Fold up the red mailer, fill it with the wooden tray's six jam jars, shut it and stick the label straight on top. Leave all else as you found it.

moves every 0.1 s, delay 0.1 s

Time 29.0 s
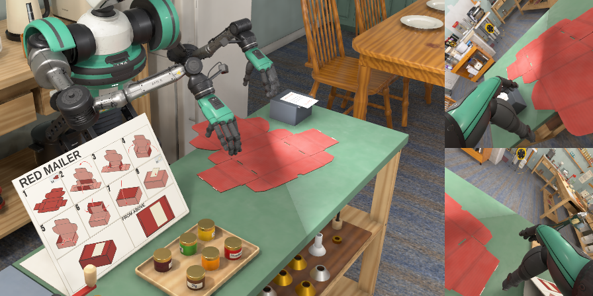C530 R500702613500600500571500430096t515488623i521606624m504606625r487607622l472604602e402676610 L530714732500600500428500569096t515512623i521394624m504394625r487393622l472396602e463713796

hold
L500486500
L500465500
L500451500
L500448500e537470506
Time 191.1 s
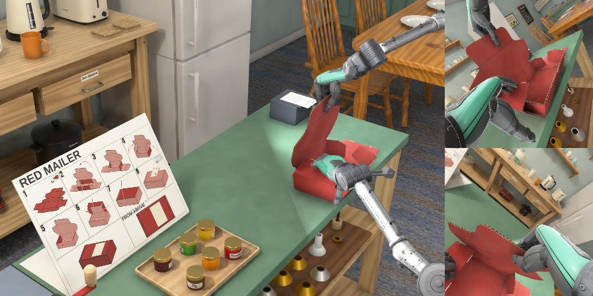C530 R573686640493600503416493553000t515537624i522549625m504550625r487559621l473549609e674622657 L576724597490592538523540411096t515512623i521394623m504391624r488393622l472396602e618714483

L504507499491487498500i499515504
L504507500492487497500m500510502
L504508501493486497500
L504508501493486497500
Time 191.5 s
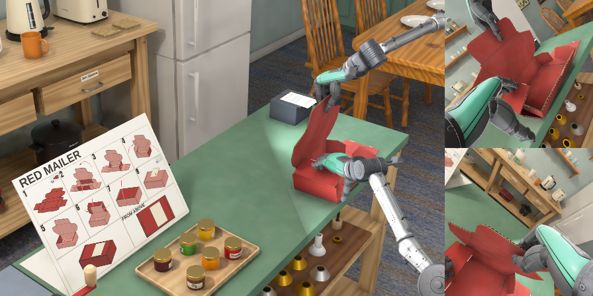C530 R573686640493600503416493553000t515537624i522549625m504550625r487559621l473549609e674622657 L578723597485594532540535415096t515512623i522396625m503396626r488393622l472396602e621717487

Rt503519493i497487494r500499500l501500500 L504508501493487497500m501507501
L504508502493487497500m501506501
L504507502493486496500i498512503m501505501
Ri503490496r500499500 L504507501493486496500m501504501
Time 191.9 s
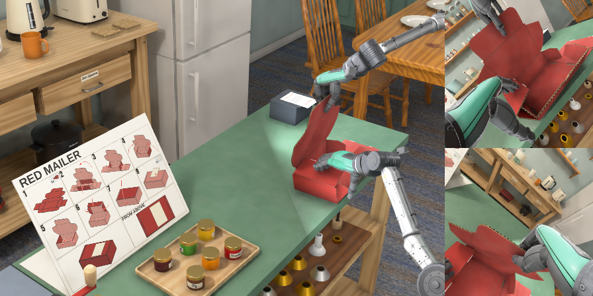C530 R573686639493600503415493553000t514537624i517549625m504550625r487558621l474550609e674622656 L581722598482595525557531423096t515512623i522397625m504397626r488393622l472396602e623721494

L504507502494487497500m501503501
Ri502489496r500499500l499500500 L503507504495487497500i498511502m501502500
Ri500487495r500499500l498500500 L503508505495486497500i498511502m500501500
L503508505495486497500m500499500
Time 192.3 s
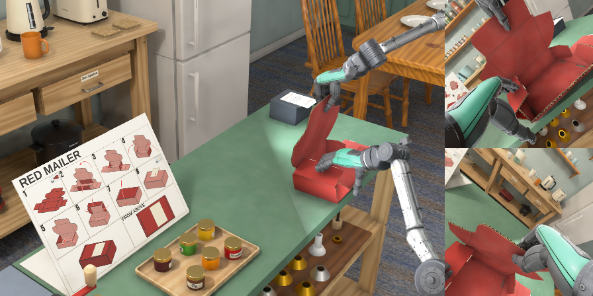C530 R573686640493600503416493553000t515537624i520550625m504551625r487557621l473550609e674622656 L583722600480596519571528435096t515512623i521399625m505398626r488393622l472396602e624725502

L503508505496486497500m500498500
L502508506496486497500i499510502m500497499
Rt502519493r500499500l500499500 L501508504496490497500m500497499
L500508502496495497500i500510502
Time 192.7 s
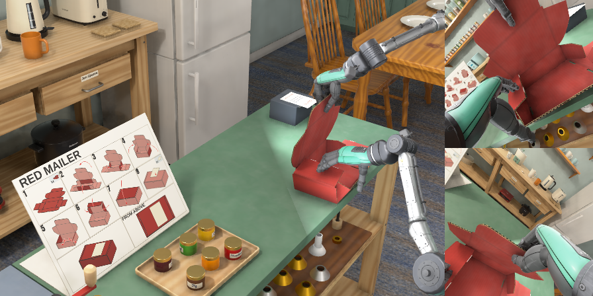C530 R573686640493600503416493553000t516537624i522549625m504550625r487556621l472550609e674622656 L584722602477596515581527449096t515512623i520400626m505395626r488393622l472396602e626727510

hold
hold
Rr500499500l501499499
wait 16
Rt501519492r500499500l501500500 Li500509502
hold
hold
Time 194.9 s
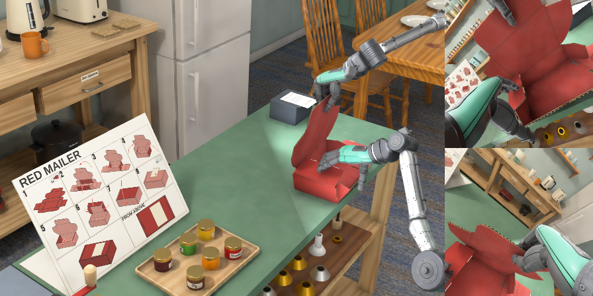C530 R573686640493600503416493553000t515537624i522549625m504550625r488554621l473550608e674622657 L584722602477596514582527450096t515512623i521400626m505394625r488393622l472396602e626727511

Li499508502
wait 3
Li499507501
Li499506501
hold
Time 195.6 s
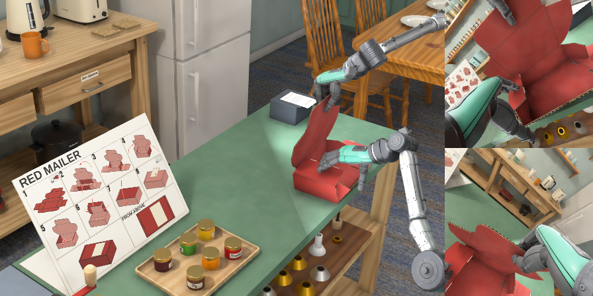C530 R573686640493600503416493553000t515537624i522549625m504550625r488554621l474550609e674622656 L584722602477596514582527450096t515512623i521400626m505394625r488393622l472396602e626727511

hold
hold
R499503500
Rr500499500l499500500
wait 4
Li500506501
hold
Li500507501
Li499508502
Li499510502
hold
Li499509502
L499508499i499509502
hold
Li499508502
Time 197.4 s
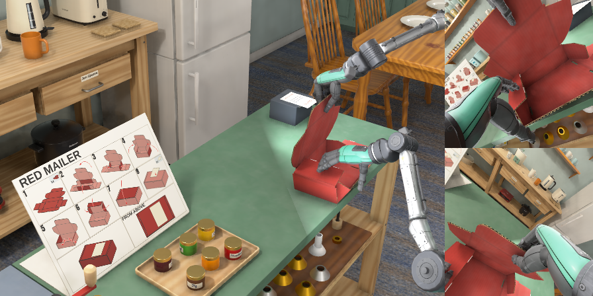C530 R573686640493600503416493553000t515537624i522549625m504550625r488553621l473550609e674622657 L584722602477596514582526450096t515512623i521400626m505394625r488393622l472396602e626727511

hold
Li499508501
hold
Li499507501
Li499508502
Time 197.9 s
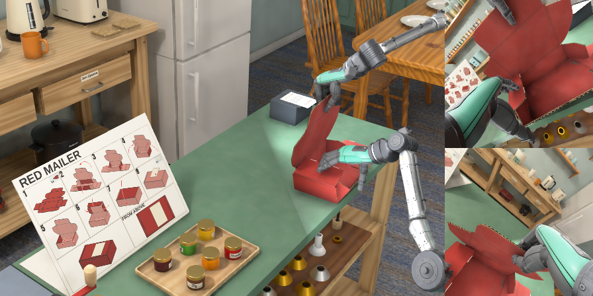C530 R573686640493600503416493553000t515537624i522549625m504550625r488553621l473550609e674622656 L584722602477596514582526450096t515512623i521400626m505394625r488393622l472396602e626727511

hold
Li499509502
Li499508501
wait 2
Li499510503
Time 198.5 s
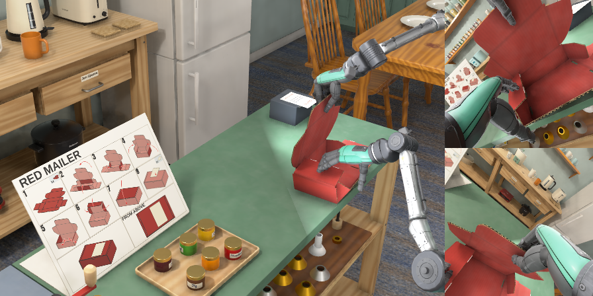C530 R573686640493600503416493553000t515537624i522549625m504550625r488553621l473550609e674622656 L584722602477596514582526450096t515512623i520400625m505394625r488393622l472396602e626727511

Li499511503
Li500509502
Li500507501
Li500504501
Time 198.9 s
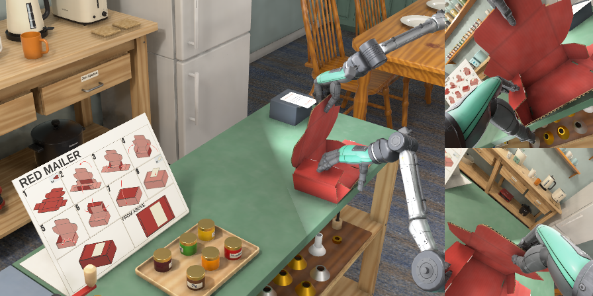C530 R573686640493600503416493553000t515537624i522549625m504550625r488553621l473550609e674622656 L584722602477596514582527450096t515512623i520402627m505394625r488393622l472396602e626727511

Li500502500
Li500501500
Li500500499
Li500499499
Li500497499
Li500496499
Li500496499
Li501496499
Li501497499
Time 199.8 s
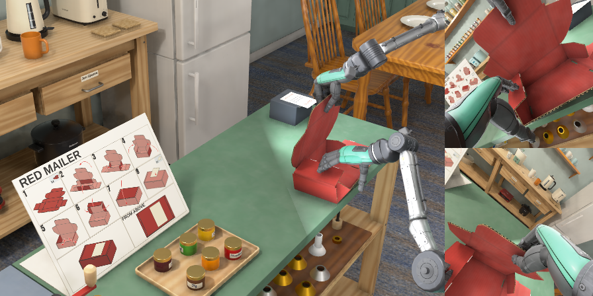C530 R573686640493600503416493553000t515537624i522549625m504550625r488553621l473550609e674622656 L584722602478597513582526450096t515512623i521396625m505394625r488393622l472396602e626727511

hold
Li500499499
Lm499499500
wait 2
Li500498499
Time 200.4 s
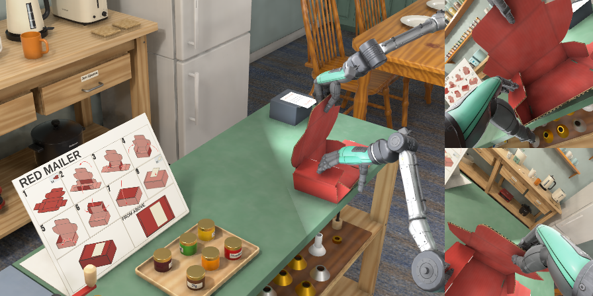C530 R573686640493600503416493553000t515537624i522549625m504550625r488553621l473550609e674622657 L584722602478597513583525450096t515512623i521395625m504394625r488393622l472396602e626727511

hold
Li500497499
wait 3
Li501500500
L499505501499500500500m501501500
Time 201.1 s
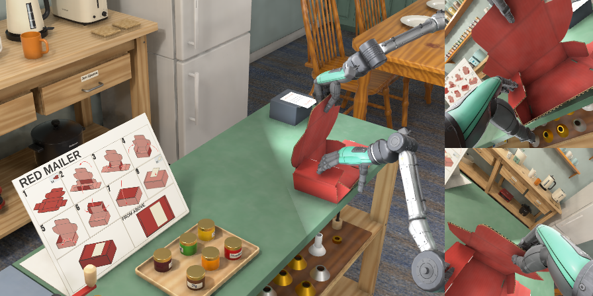C530 R573686640493600503416493553000t515537624i522549625m504550625r488553621l473550609e674622657 L584723601478597513583525450096t515513622i521393624m504393625r488393622l472396602e626727511

Rt500519493i498487494m501495497r500499500 L499508501502500503500
L500509500504500506500i501500500
L500509500504500507500
L499507500503500506500
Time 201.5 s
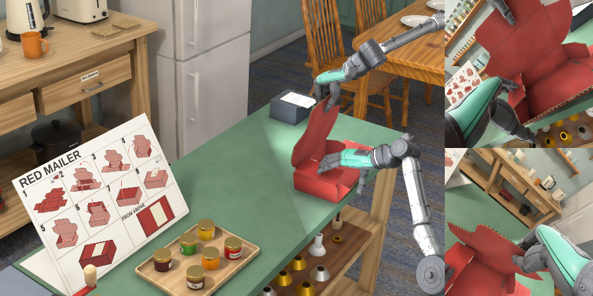C530 R573686640493600503416493553000t515537624i521549625m504550625r488552621l473550609e674622657 L584724602469593518580535452096t515513622i522393624m504394625r488393622l472396602e629728506

L500506501501501503500i500501500
Rt501519493m500496499r500499500
L499503500
L499503500499500499500
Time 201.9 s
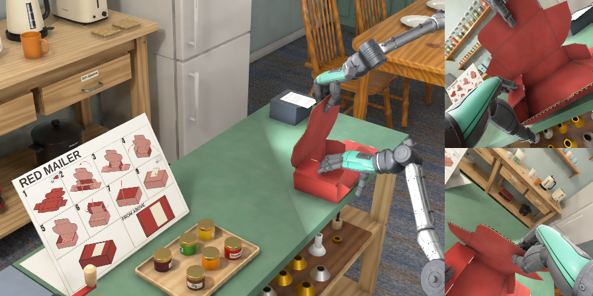C530 R573686640493600503416493553000t515537624i521549625m504550625r488551621l473550609e674622657 L584725602466592520578540452096t515513622i521395624m505394625r488393622l472396602e630728504

hold
Li500499500
Lt500491502i500503501m499503500r500503500l500502501
L498503501t500485502i500509501m499509500r500508500l500506503
L497502502t500483501i500512501m500512500r500512500l500508504
L497502502t500487500i500513501m500512500r500512500
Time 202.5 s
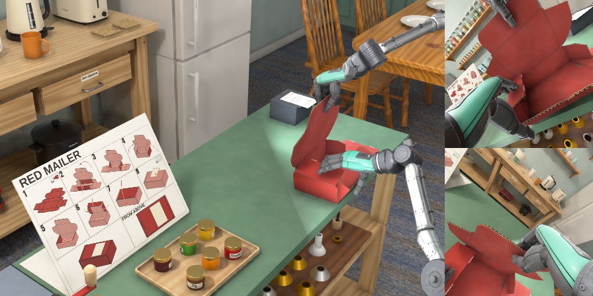C530 R573686640493600503416493553000t515537624i521549625m504550625r488551621l473550609e674622656 L583724602466592520578540452088t515502624i521397625m504399625r488399622l472400604e629728504

L498503502499500500500t500501500i500515501m500513500r500512500l500505502
L497503502i500514500m500513500r500510500l500507503
L496504502t500490501i500504501m500501501r500501500l500504502
Rm501495497r500499500 L496506502t501474499i500508501m500501500
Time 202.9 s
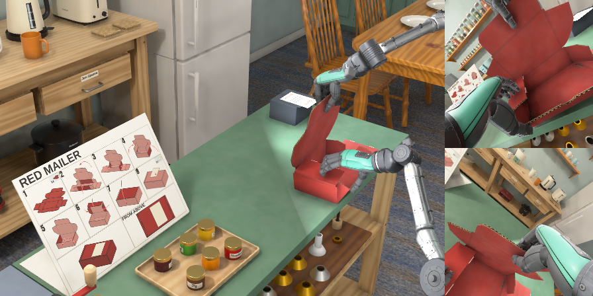C530 R573686640493600503416493553000t515537624i521549625m504550625r488551621l473550609e674622656 L582724603465591521578541452079t514503624i521408625m504409625r488413622l472408608e629727505

L496506502499500499500t502461496i499513501m500504500
R499503500 L496504503t503461495i499519501m501509500
Rm500496498r500498499 L496504503t503466494i499521500m501512500r500501500l500501500
L496505503t503469493i500522499m501514499r500505500l500504501
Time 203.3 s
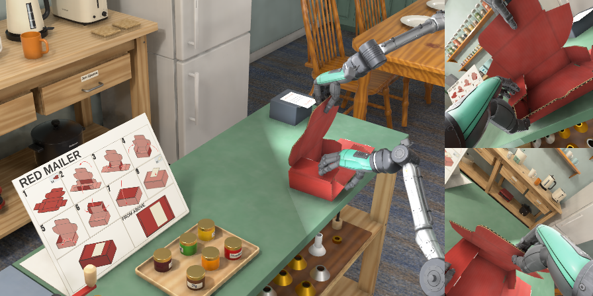C530 R573687640494600503416493553000t515536624i521549625m505550625r487551621l473550609e674622656 L581724604464591522577542453064t515485624i520407625m504405625r488410622l472409609e629728505

R500501500 L497505502498500499500t502473493r500506500l500505501
R500501500 L497504502t502482496m500511499r500507500l500506500
R500501499 L496505502498500498500t501490498i500513500m500508500r500506500l500507500
R499502499 L495505503t501494499i500509500m500505500
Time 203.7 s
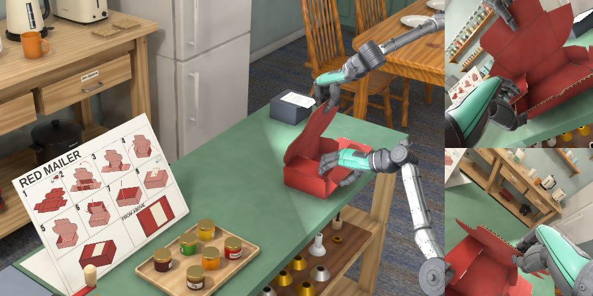C530 R573687640494600503416493553000t515536624i522550625m505550625r487549620l473550609e674622657 L580724605463590522577543453049t514477624i521414625m504414625r488418622l473416609e629727505

L496505503498500498500t501496499i500507500
R499502500 L497506502t501498499i500505500m500502500r500501500
Lt501499500i500503500
R499502500 Lt501499500m500500501
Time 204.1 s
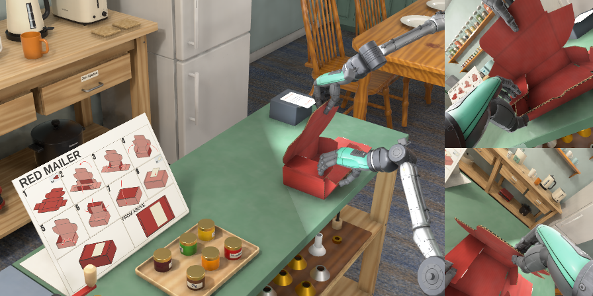C530 R573688640493600504416493553000t515536624i522550625m505550625r487549620l473550609e674622657 L580724605463590522577543453051t514482624i520416625m504416625r488421622l473419609e628727506

Lt501500500i501502500
R499503499 Lt501500500i501501500
L498509500499500500500
L498511500500500501500t501500500
L498512500501500502500r500501500
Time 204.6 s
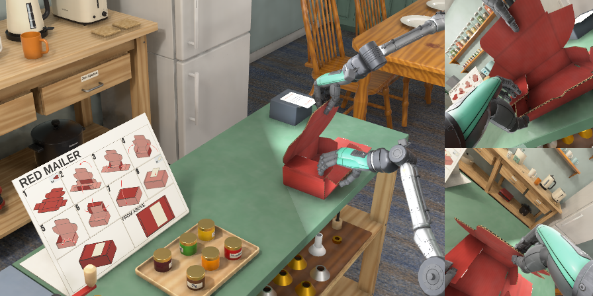C530 R573688640493600503416492553000t515536624i522550625m505550625r487549620l473550609e674622657 L580724605460589523576546454052t515483624i521416625m504416624r488421622l473419609e629727505

L497512500501500502500t500507500r500495500l500494500
L497513500500500502500
R498503500 L497513500500500501500m500501501l500497500
L497512500500500501500t500503500i500501500l500499500
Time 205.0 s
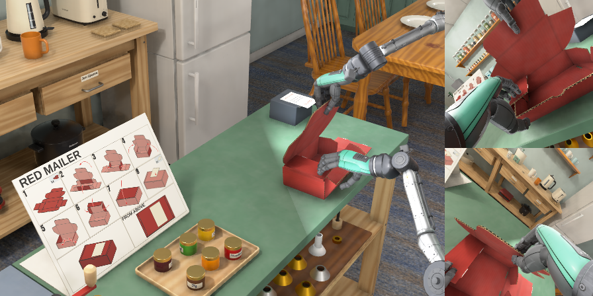C530 R573688640493600504416492553000t515536624i522550625m505550625r487549620l473550609e674622657 L579725605454584528572553456059t515489624i521415625m504414625r488416622l472414609e631728502

Rt502520493m500497499 L498500501
R498503499
L498501501i499502501
Li500501500
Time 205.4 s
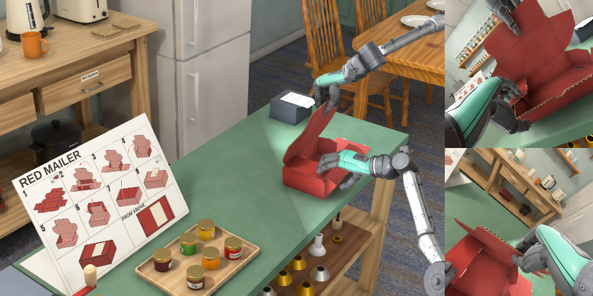C530 R573688640493600503416493553000t515536624i521549625m505550625r487549620l473550609e674622657 L579724606454585527572553455059t515490624i521416625m504416625r488416622l472413609e631728502

hold
L499504500500500499500i500501500
L499508498m499501500
L499512497501500500500
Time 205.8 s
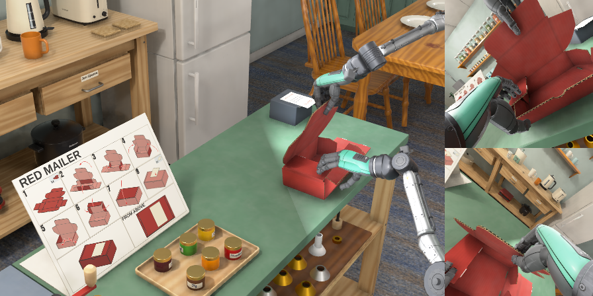C530 R573688640493600503416493553000t515536624i522549625m505550625r487549620l473550609e674622657 L579725605454584528572554456061t515490624i521414625m504414625r488416622l472413609e632728501

hold
Lm499504500
L497509499i500504500
Li500505500m500506500
R499503500 Lt500496500i500501500m500501500r500503500l500503500
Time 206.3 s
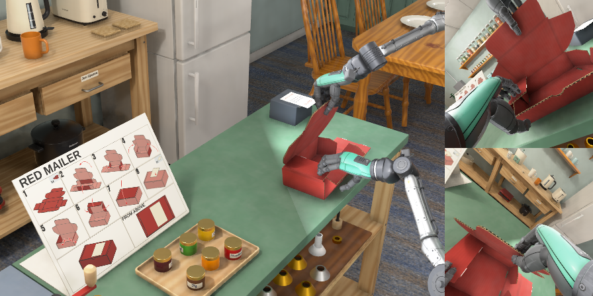C530 R573688640493600503416492553000t515536624i522549625m505550625r487549620l473550609e674622657 L579725605453583530571556457062t515490624i521413625m504413625r488416622l472413609e632728500

L497509499498499498500t500490500r500509500l500509500
L496508500499499499500t500488500m500500501r500512500l500511500
L495508501t500489500i500501500r500512500l500511500
L496508501499500499500t500494500r500499500l500510500
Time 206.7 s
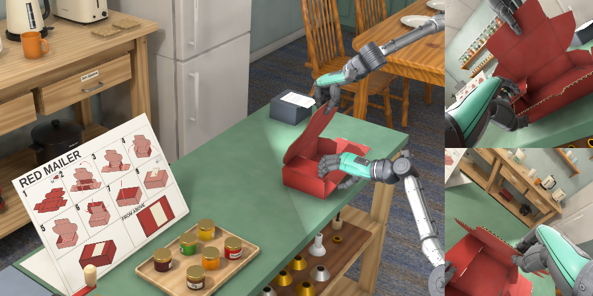C530 R573688640493600503416492553000t515536624i522550625m505550625r487549620l473550609e674622657 L579725605451582530570557457054t515482624i521413625m504412626r488422622l473425609e633728500

L496509501499500499500t500495499i500505500m500502499r500497500l500492500
L495510502500500500500m500502499
L495510502t501495499m500504500r500500499l500491499
R498503500 L495510502500499500500r500501500
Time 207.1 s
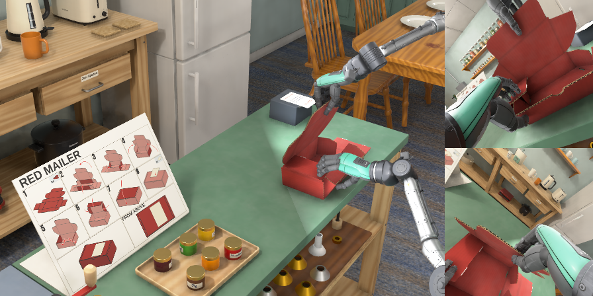C530 R573688640493600503416492553000t516536624i522550625m505550625r487549620l473550609e674622657 L578726605450580532569559458053t515481624i521413625m504412625r488420622l473418609e633728499

L494511502
Rt501520492i498487495r501498499 L494511502499500500500
R499503500r501500500 L495511502499500499500
L495511502499500499500
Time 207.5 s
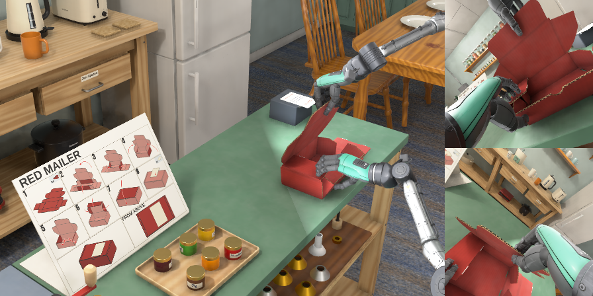C530 R573688639493600504416492553000t515537624i521550626m505550625r488549620l473550609e674622657 L577726606447578533567562459053t515480624i521413625m504412625r488420622l473418609e634728499

R498503501 L494511503499500499500
L494511503499499499500
R498503501
hold
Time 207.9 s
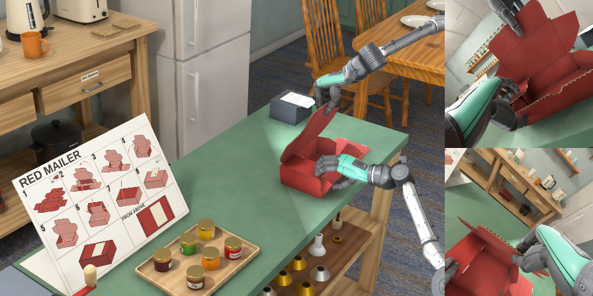C530 R573689640493600504416492553000t515537624i521550626m505550625r488549620l473550609e674623657 L576727606446577534566564460053t514480624i521413625m504412625r488419622l473418609e634728499

hold
R498504500 L497511501
L497512501
hold
L496513501
R498503501
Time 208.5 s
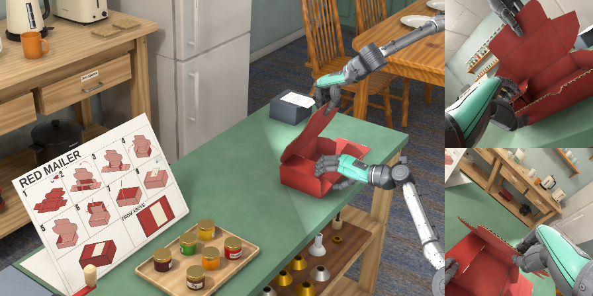C530 R573689639493600504416492553000t515537624i521550626m505550625r488549620l473550609e674623657 L577727606445577534566564460053t514480624i521413625m504411625r488419622l473418609e634728499

L496514501498500497500
R498504501
Li499506501r500501500
hold
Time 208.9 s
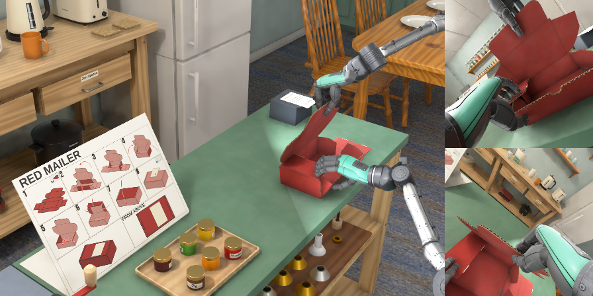C530 R573689639493600504416492553000t515537624i521550626m505550625r488549620l473550609e674623657 L577727606445576534565565461053t515480624i521412625m504411625r488418622l473418609e635728498

hold
Lt501499500r500501500
Lt502485501i500507500
hold
Lt502486500
hold
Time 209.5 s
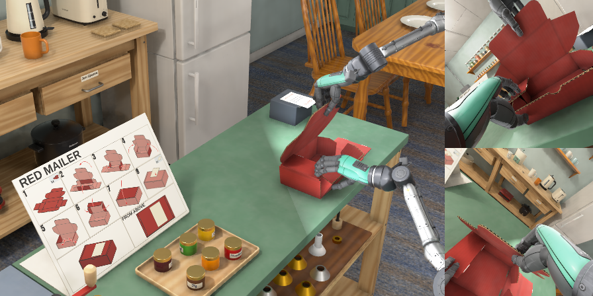C530 R573689639493600504416492553000t515537624i521550626m505550625r488549620l473550609e674623657 L577727606445576534565565460052t515477626i521411625m504409625r487416622l473418609e635728498

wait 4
R498504501
hold
hold
R497504501
Lt502486498i500495500
Lt504472493i500496500
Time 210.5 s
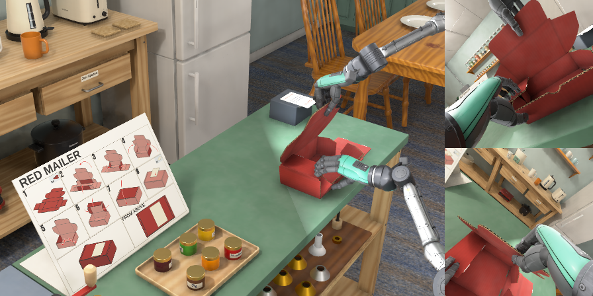C530 R573689639493600504416492553000t515537624i521550626m505550625r488549620l473550609e674623657 L577727606446577534566564460052t515476626i521409625m504408625r487415622l473418609e635728498

Lt504473494i499497501
Lt504478495m500511500r500507500
Lt504481495i499503501m500515499r500511500
Lt504483495i499503501r500511500
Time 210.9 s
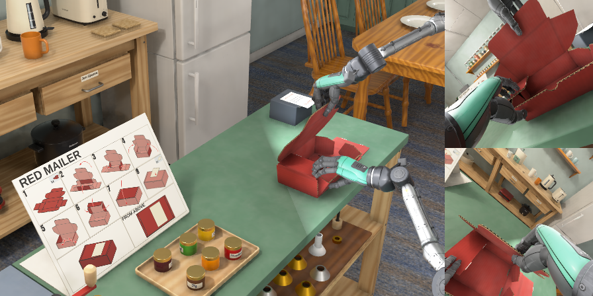C530 R573690640493600504416492553000t515537624i521550626m505550625r488549620l473550609e673623657 L576728606445577534565564460051t515469626i521403625m504404625r487411622l473418609e635728498

R499503500
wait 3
R499503500 Lt504477492i501490497
Rt500520492i499487495m500498499 Lt505475492i502487496
Li502487496
Lt504477492i501487494
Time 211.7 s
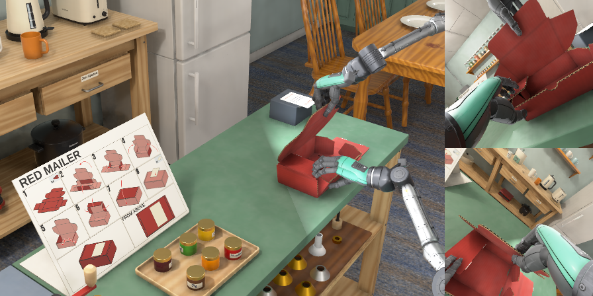C530 R573690639493600504416492553000t515537624i521550626m504550625r488549620l473550609e673623657 L576728606445577534565564460056t515469626i522393623m504403625r487411622l473418609e634728498

Li500489495m500516499
R499503501 Lt504477493r500512500
Li500497499
hold
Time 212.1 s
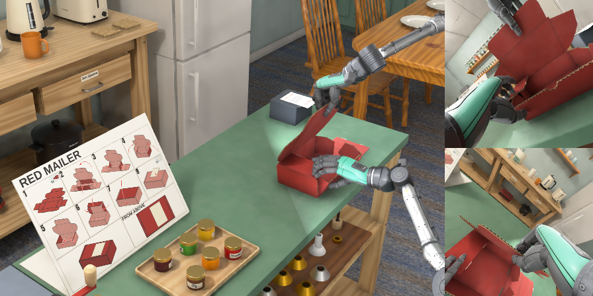C530 R573690639493600504416492553000t515537624i521550626m504550625r488549620l473550609e673623657 L576728606445577533565564459062t515468626i522380617m504403625r487410622l473418609e634728498

hold
Lt499514499i500499499m500501500r500501500
Lt499517499m500501500r500501500
Lt500518499m500500501
Lt498520498i500499500m500501501r500501500
L498507501t498511498
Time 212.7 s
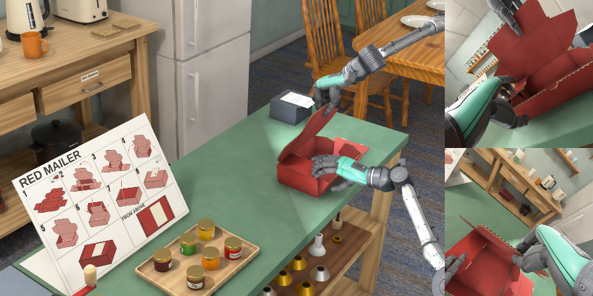C530 R573690640493600504416492553000t515537624i521550626m504550625r488549620l473550609e673623657 L576729606446577533566564460080t514485625i522379616m504402625r487409621l473418609e635728498

Lt498505499
Lt499499500m500503500
Lt500498501
hold
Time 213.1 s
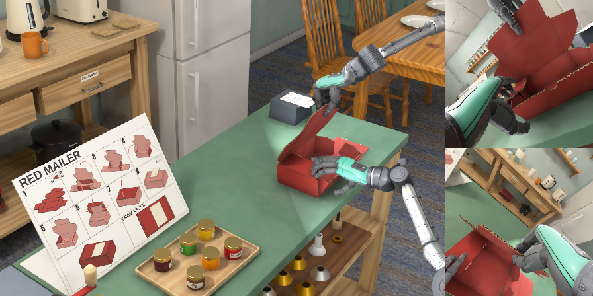C530 R573690640493600504416492553000t515537624i521550626m504550625r488549620l473550609e674623657 L576729607446577533566564460087t512492624i522378617m504401625r487409621l473418609e635728499

Lr500502501
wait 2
R496502503
R492501506500501499500
R490500507
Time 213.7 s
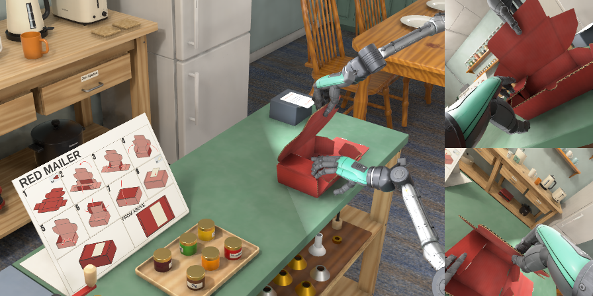C530 R572689640493600504416492553000t515537624i521550625m504550625r488549620l473550609e673623656 L576729606446577533566564460087t513491624i522378617m504401625r487408621l473418609e635728499

R490500508500502499500 L497506501
R490501508 L497505501
R489501508499501500500 L497505501
R489502508499502500500 L496503501
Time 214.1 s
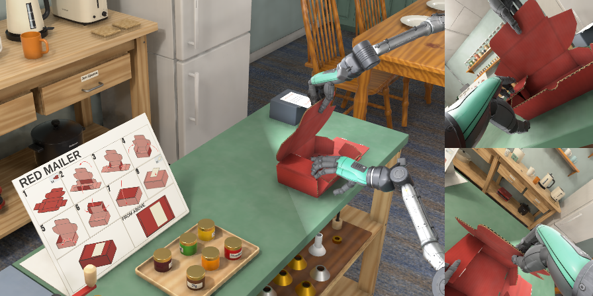C530 R568688643494600503417493556000t515537624i521549625m504550625r488549620l473550609e671625656 L576728606446577533566564460086t513491624i522378617m504402625r487409622l473418609e634728499

R490502508 L495502501
R491502507 L495501501
R492502506500501500500 L495500501
L496499501m501501500
